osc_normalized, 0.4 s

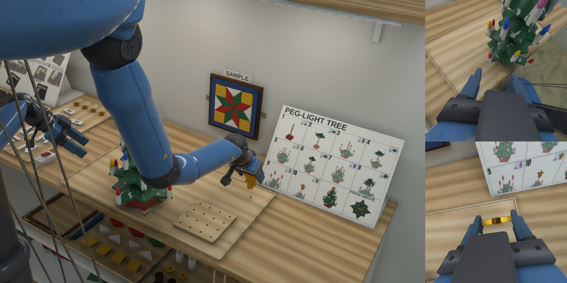R 617 -367 105, 58 -11 -81, -19 -98 0, 63. L 407 141 198, 36 -62 -70, -86 -50 0, 62. Base. Camera -604 -678 989, 80 30 -52, 37 -93 4

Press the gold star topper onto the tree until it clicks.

[-0.109, 0.281, 0.497, 0.000, 0.000, 0.000, -0.14, 0.000, 0.000, 0.000, 0.000, 0.000, 0.000, -0.32, 0.000, 0.000, 0.000]
